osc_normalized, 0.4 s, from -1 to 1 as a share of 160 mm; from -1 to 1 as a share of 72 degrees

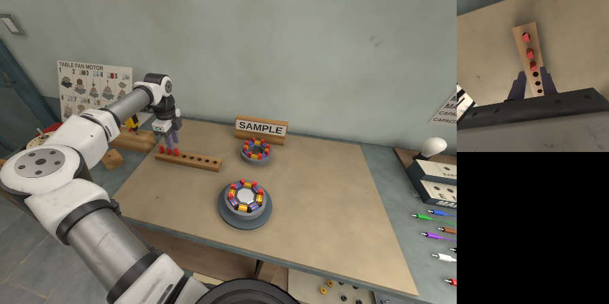R 725 353 101, 1 0 -100, 100 -1 1, 30. Base. Head 14 43. Camera 251 20 552, 71 18 -68, 24 -97 0

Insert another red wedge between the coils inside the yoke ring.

[0.001, 0.000, -0.016, 0.000, 0.000, 0.004, 0.46, 0.000, 0.000, 0.000, 0.000, 0.000]
